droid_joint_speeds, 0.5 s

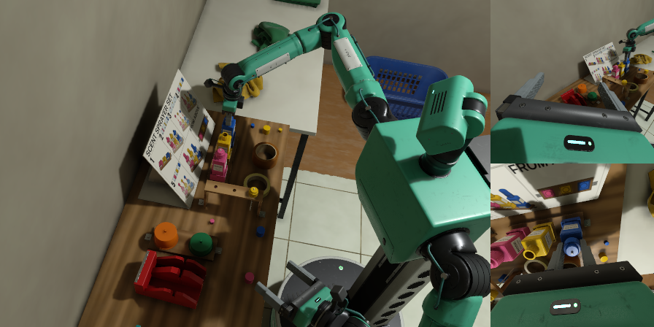R joints 57 96 -75 106 -92 71 35, 405 -605 147, 0 0 -100, -41 -91 0, 31. L joints 26 35 -1 136 -101 64 -29, 497 152 444, 52 -85 -13, -82 -44 -38, 110. Torso joints 719. Camera 766 530 1426, -23 -57 -79, -96 25 9

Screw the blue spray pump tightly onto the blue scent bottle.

[0.00, 0.00, 0.01, 0.00, -0.01, 0.00, 0.06, 0.54, 0.00, 0.00, 0.00, 0.00, 0.00, 0.00, 0.00, 0.00, -0.001]
